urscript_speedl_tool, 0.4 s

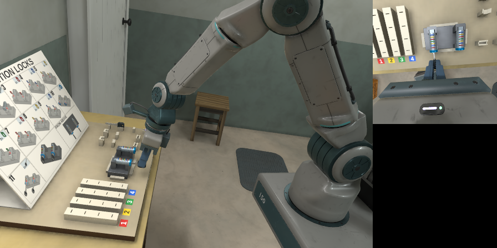R -58 495 664, -23 97 0, 2 0 100, 6. Base. Camera 1390, 7 47 88, 99 -14 0

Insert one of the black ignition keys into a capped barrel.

speedl(in_tool([0.023, 0.000, 0.006, 0.00, 0.00, 0.00]), a=5)
rq_move(255)
set_base([0.000, 0.000, 0.000])
